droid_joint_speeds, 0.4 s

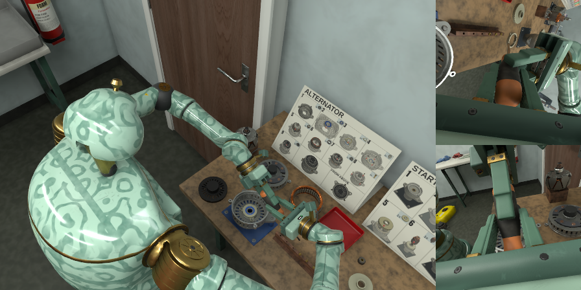R joints 53 58 -78 87 -42 69 -128, 415 -179 209, -4 97 -24, 100 5 2, 33. L joints 77 11 -101 88 -91 26 59, 416 -166 212, 1 -82 -57, 1 -57 82, 29. Torso joints 462. Base. Camera -71 -521 1283, 38 47 -80, 76 -65 -3

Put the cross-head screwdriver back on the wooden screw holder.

[0.00, 0.00, 0.00, 0.00, 0.00, 0.00, 0.00, 1.00, 0.00, 0.00, 0.01, 0.00, 0.02, 0.01, -0.02, 0.49, 0.000, 0.000, 0.000, 0.000]
